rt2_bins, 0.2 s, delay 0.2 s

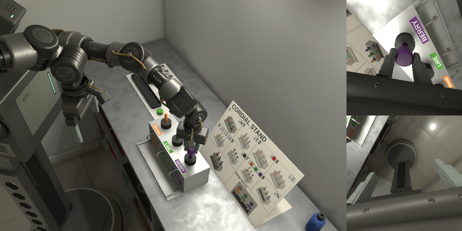R 380 -140 510, 0 0 -100, 0 -100 0, 110. L 662 69 204, 0 0 -100, -99 13 0, 31. Base. Camera 752 -681 1171, -15 68 -72, 98 21 0

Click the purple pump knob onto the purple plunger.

0 128 128 128 128 128 128 0 128 128 131 128 128 128 214 128 128 128
